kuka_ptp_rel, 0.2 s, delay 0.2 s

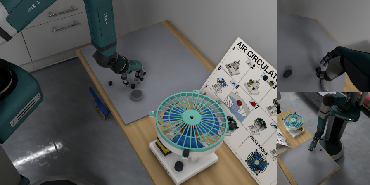R joints 26 57 121 -35 0, 489 -188 42, 0 0 -100, 90 -43 0, 28, tips 15 25 124, 21 68 125, 4 69 125. Torso joints 769. Base. Camera -249 -594 926, 59 30 -75, 45 -89 -1

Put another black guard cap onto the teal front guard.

PTP_REL {A1 0.00, A2 0.74, A3 -0.37, A4 -0.39, A5 0.00}
GRIP(28.4)
